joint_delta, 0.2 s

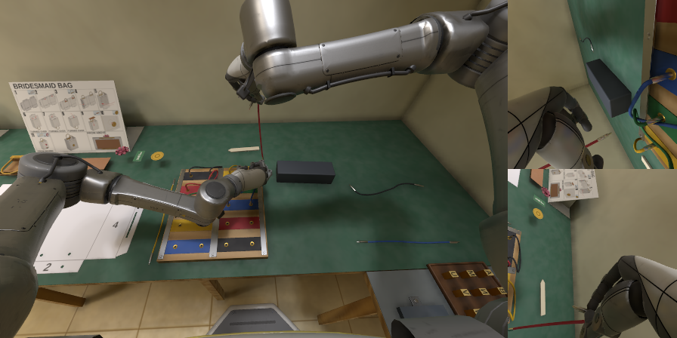R joints 97 48 -78 124 56 -79 48, 618 -20 359, 35 -34 -87, 70 72 0, 0, tips 18 42 122, 20 57 124, 7 48 68, -11 47 60. L joints 61 42 -99 117 -29 -53 29, 584 -20 123, 93 -1 -38, 1 100 0, 23, tips 15 -24 122, 17 -78 123, 7 -47 80, -11 -44 71. Torso joints 733. Base. Head -2 49. Camera 134 -3 628, 66 -3 -75, -4 -100 0

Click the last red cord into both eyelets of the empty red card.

R500500500500499500500500t502511495i502491495m500500501r500500501 L500500500500500500500501t500500500i500500500m500500499r500500500 B500500500
